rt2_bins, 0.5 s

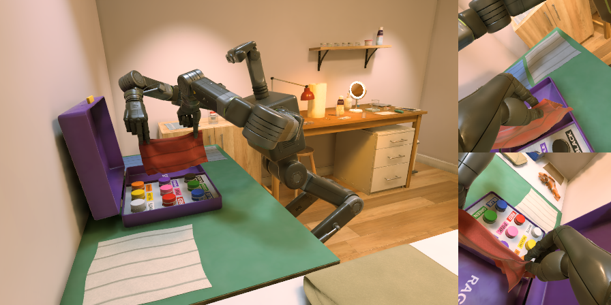R 593 111 197, 0 0 -100, 0 100 0, 0, tips 17 39 125, 26 51 126, 4 49 125, -10 43 56, -22 42 51. L 411 110 197, 0 -2 -100, 0 100 -2, 0, tips 16 -40 126, 18 -54 127, 7 -45 62, -10 -43 56, -22 -42 51. Base. Camera 593 1094 440, -29 -91 -31, -95 32 -4

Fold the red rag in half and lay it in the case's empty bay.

0 134 67 126 128 128 128 255 128 128 128 128 128 128 128 128 128 128 128 128 128 128 128 133 67 125 128 128 128 254 128 128 128 128 128 128 128 128 128 128 128 128 128 128 128 128 128 128
